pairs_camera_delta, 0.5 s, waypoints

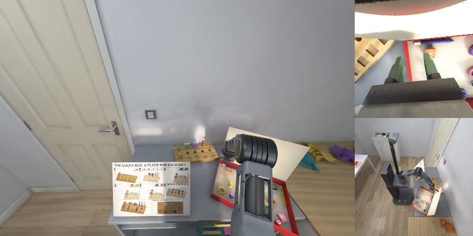R 341 294 845, 12 64 76, 92 22 -32, 44. Base. Camera 808, 0 -85 -53

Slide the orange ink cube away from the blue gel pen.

position x=+45 y=+41 z=+0 rotation rx=-4.1 ry=+4.5 rz=+3.9 | base forward=+0 left=+0 turn_left=+0.0
